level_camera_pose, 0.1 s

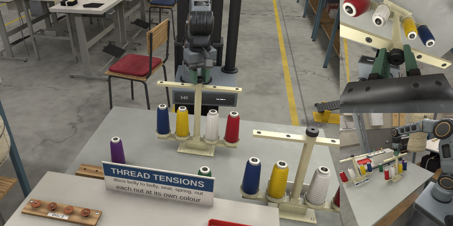R 90 479 979, 0 100 0, -94 0 -35, 29. Camera 1566, -1 53 85, 100 2 0
R523620495500600500406500465029

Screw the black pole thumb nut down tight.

R523620495500600500401500484044
